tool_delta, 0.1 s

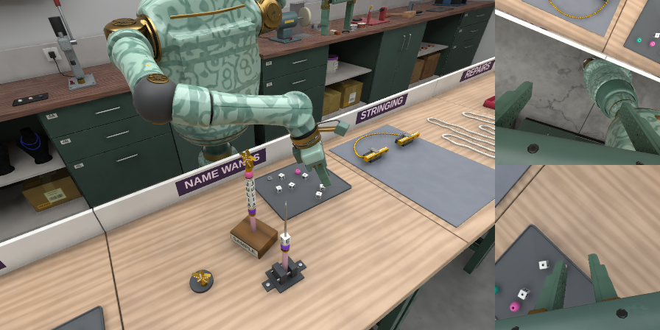R 173 449 547, 41 91 -5, -10 0 -99, 29. L 277 170 964, 0 100 0, -78 0 -63, 110. Base. Camera 564, -4 59 81, 100 7 0

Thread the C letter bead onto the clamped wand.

R491459531499500503500 L500500500 B500500500
